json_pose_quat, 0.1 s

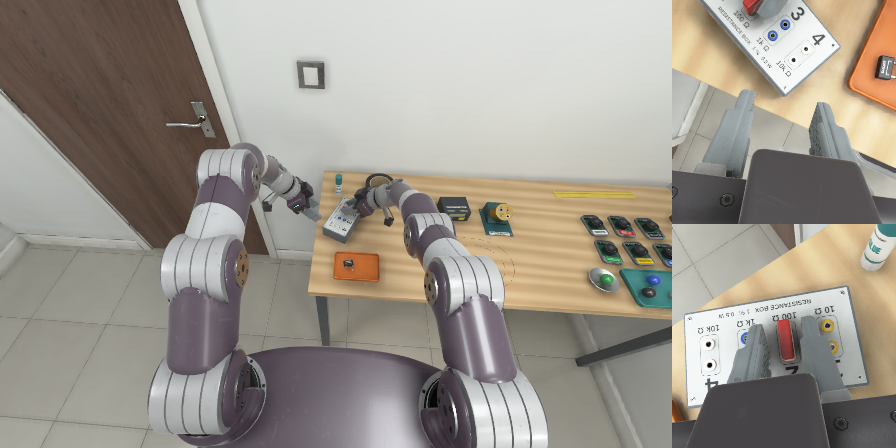R 665 9 78, 29 64 -71, 91 -41 0, 28. L 597 113 137, 15 -48 -86, -97 -26 -2, 46. Camera 18 6 850, 60 4 -80, 7 -100 0
{"right": {"position": [0.665, 0.009, 0.078], "rotation": [0.205, -0.775, -0.504, -0.321], "gripper": 0.028}, "left": {"position": [0.597, 0.113, 0.137], "rotation": [0.151, 0.765, -0.590, 0.211], "gripper": 0.046}}

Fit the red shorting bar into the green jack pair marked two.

{"right": {"position": [0.660, -0.005, 0.099], "rotation": [0.206, -0.776, -0.504, -0.319]}, "left": {"position": [0.597, 0.113, 0.136]}}
